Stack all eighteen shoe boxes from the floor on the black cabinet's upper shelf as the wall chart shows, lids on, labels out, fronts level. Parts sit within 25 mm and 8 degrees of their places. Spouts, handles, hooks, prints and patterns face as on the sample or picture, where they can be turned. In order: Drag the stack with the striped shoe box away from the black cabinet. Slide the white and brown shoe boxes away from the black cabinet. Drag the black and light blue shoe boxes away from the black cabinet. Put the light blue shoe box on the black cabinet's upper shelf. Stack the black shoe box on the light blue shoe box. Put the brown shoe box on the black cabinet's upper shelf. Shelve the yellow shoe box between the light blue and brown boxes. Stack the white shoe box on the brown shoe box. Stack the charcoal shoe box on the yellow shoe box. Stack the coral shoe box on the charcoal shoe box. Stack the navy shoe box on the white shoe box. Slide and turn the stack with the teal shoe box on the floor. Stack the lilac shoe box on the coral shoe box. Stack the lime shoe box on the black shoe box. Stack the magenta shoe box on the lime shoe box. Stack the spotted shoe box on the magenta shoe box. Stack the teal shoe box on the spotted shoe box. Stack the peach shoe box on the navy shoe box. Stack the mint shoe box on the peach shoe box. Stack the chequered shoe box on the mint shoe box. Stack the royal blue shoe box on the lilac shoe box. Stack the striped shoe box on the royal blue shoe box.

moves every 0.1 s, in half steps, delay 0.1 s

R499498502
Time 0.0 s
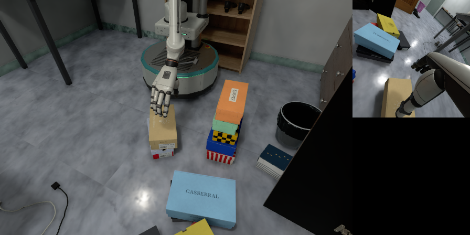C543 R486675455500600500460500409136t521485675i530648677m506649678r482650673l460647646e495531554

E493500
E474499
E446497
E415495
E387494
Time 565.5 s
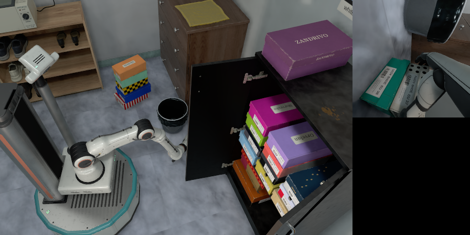C550 R547939547586550512486500599136t522460661i530672661m506672662r483672657l459667630e455811488

R503496501i500495504m500495504r499499500l501496503
R503496501i500498501m500499500r500498501l500496504
R503498501i500498500m500500499l500499501
R504498500t499504502i500497501m500499500
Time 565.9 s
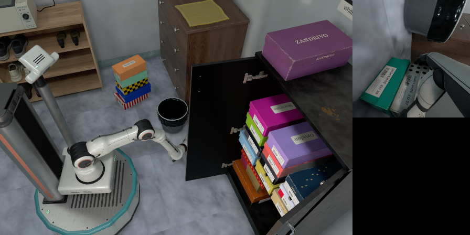C550 R548939547586550512486500599136t522464663i530666665m506666667r482668660l460662635e455811487

R507498501t500505503i500497502m500498502
R509496501t500505503i500497502m500498502l500496503
R509496501t500507503i500496503m500497502l500494505
R509498501t500508503i500496503m500496502
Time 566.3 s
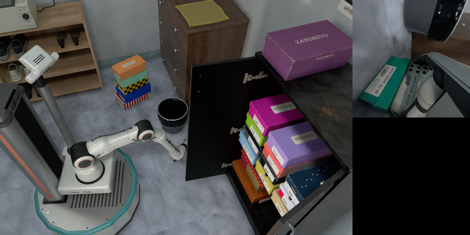C550 R549939547586550512486500599136t521467665i530662667m506665667r482668660l460661636e455812487

R509498501t500508503i500495503m500496502l500497502
Rt500509503i500494503m500496502r500498501l500497502
Rt500510503i500493503m500496502
Rt500507503i500495503m500497502
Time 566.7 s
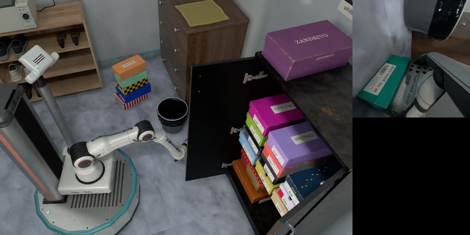C550 R551939548586550512486500599136t522470666i530661669m506661670r482668660l460655641e455813487

Rt499504502i500497502m500499501
Rt499501500i500498501
Rt500500499m499500500
Rt500507503i500493503m500497501r500497501
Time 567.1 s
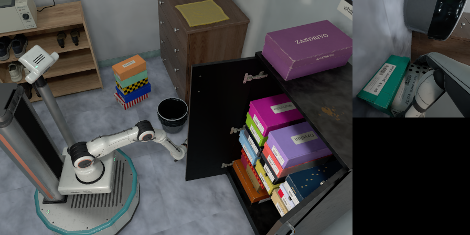C550 R551939547586550512486500599136t521471667i530662669m506661671r482668660l460654641e455813487

Rt500514505i500489504m500495501r500496502
Rt500516506
Rt500518506i500487505m500493502l500498502
Ri500487505r500496502
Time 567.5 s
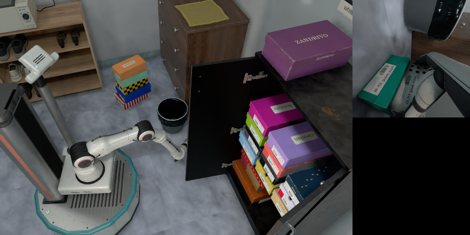C550 R551939547586550512486500599136t521473667i529661670m506660671r482667661l460654641e455813487

Rt500518505
Rt500519506i500486505m500493502r500496502
R500496500t500520506
R500492500
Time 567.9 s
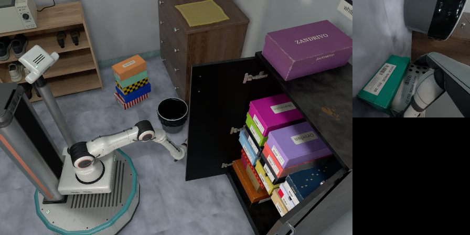C550 R550939548586550512486500599136t521473668i529660670m506659671r482667661l460650644e455813487

R501482502t500522506i500485505r500496502
R501468502t499523506m500493501r500495502
R502454499t498524506i500484505m500492501
R500446500500500500500
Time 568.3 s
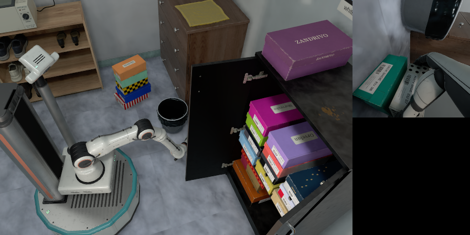C550 R551935548586550512486500599136t523474668i529660670m506659672r482665662l460650644e455810487

R495436498t497525506i500483505
R486430493500498500500t496526507i500482506m500491502
R477424486t496527506
R463424479500496500500t496528507
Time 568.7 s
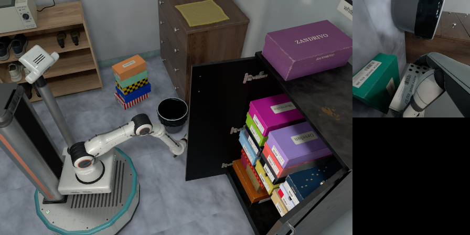C550 R548921547585550513485500599136t523474668i530660670m506659672r482665662l460650644e453797486

R450420474500494500500t496529507i500481506r501496502
R443418468501492497500t496530506i500480506m500490501
R439416465501488497500
R437416464500486500500t496532507m500489502r501494502
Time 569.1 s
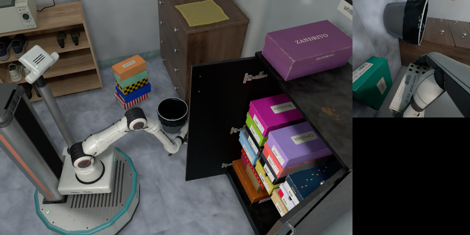C550 R537904541585550518480500598136t522475669i530660670m506659672r482665662l460650644e447779481

R439414463500484500500t496532507i500479507
R439418465500480500500
R437420464499478498500t496534507i500478507r500495502
R436420462499476498500
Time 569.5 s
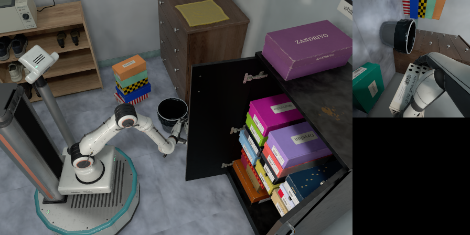C550 R523886534581550530466500594136t522474669i530660670m506659672r483664662l460650644e438761472

R436422462502476499500
R435422460502474499500
R434426458500472500500
R434430456500472500500
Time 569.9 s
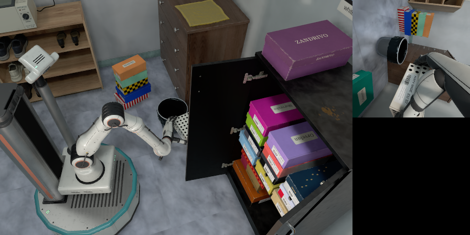C550 R508869526574549545448499586136t522475669i530660670m506659672r482665662l460650644e426748462

R432432453500470500500
R429434450500470500500
R429436445500470500500
R429442445500470500500
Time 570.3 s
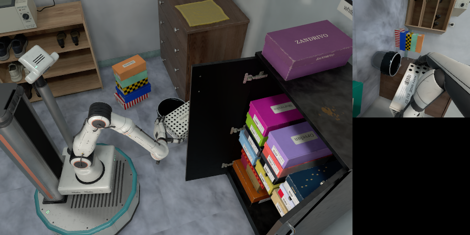C550 R492855517562549561431499572136t522475669i530660670m506659672r482665662l460650644e413740454

R431444440500470500500t495533507i500479506r501494503
R431448436500470500500
R436452431500474500500
R442456425500478500500
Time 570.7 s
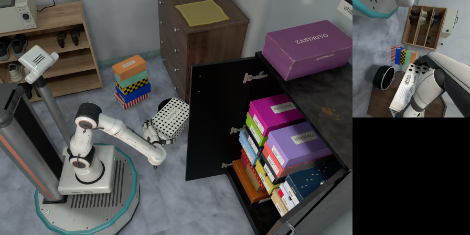C550 R476844504548549573417499555136t521474669i530659670m506659672r483665662l460650644e403735449

R450458417500482500500
R459462409500488500500
R466466404r501493503
R468468403500500500500
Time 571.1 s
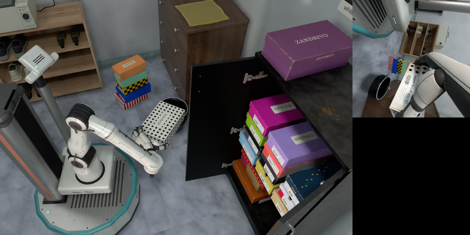C550 R465835486539550577411500546136t521474669i530659670m506659672r483665662l460650644e395733446

R467468401500504500500
R465468402500504500500
R460470406500504500500
R454470407500506500500
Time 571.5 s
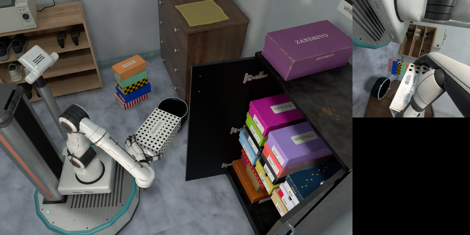C550 R457828465541550576412499548136t521474669i530659670m506659672r483665662l460650644e389732444

R450470413500506500500
R449472422500504500500t497533507r500492504
R456478436497502499500
R465484454497502499500
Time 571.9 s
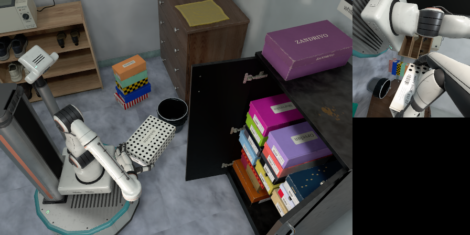C550 R446822447544550575414499551136t522474669i530659670m506658672r483665663l460650644e384731443

R478490473500502500500
Rr501491504
R498498496
hold
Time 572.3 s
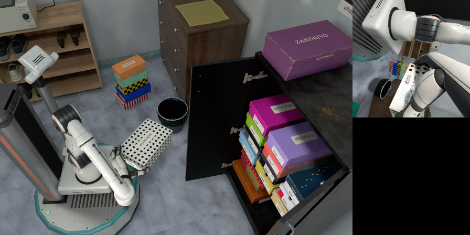C550 R443820442545550574415500552136t522474669i530659670m506658672r482665663l460650644e382731443

hold
R500500500
hold
R500494500e502494499
R500482500e500482500
R500468500e500470500
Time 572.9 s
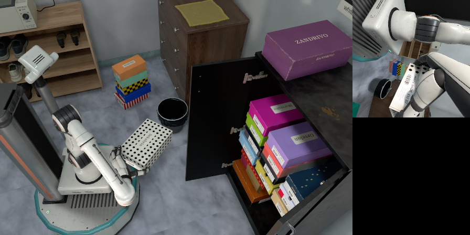C550 R443820442545550574415500552136t522474669i530659670m507658672r483664663l460650644e382731443

R500458500e500462500
R500450500e498458501
R500448500e497458503
R500454500e500460500
